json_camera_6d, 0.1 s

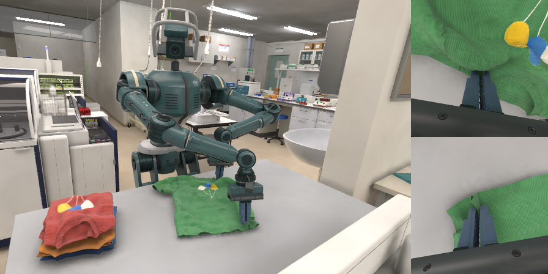R 133 279 770, 0 100 5, -98 1 -20, 4. L 62 192 1059, -6 96 27, -98 -1 -19, 4. Base. Camera 1292, 6 -96 -27
{"right": {"position": [0.133, 0.279, 0.770], "rotation": [0.199, 0.048, -0.979, -0.980, 0.009, -0.198], "gripper": 0.004}, "left": {"position": [0.062, 0.192, 1.059], "rotation": [0.177, 0.278, -0.944, -0.982, -0.009, -0.187], "gripper": 0.004}, "base": [0.000, 0.000, 0.000]}

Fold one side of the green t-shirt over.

{"right": {"position": [0.132, 0.260, 0.762], "rotation": [0.205, 0.064, -0.977, -0.979, 0.018, -0.204], "gripper": 0.006}, "left": {"position": [0.062, 0.174, 1.054], "rotation": [0.185, 0.278, -0.942, -0.981, -0.007, -0.195], "gripper": 0.000}, "base": [0.000, 0.000, 0.000]}
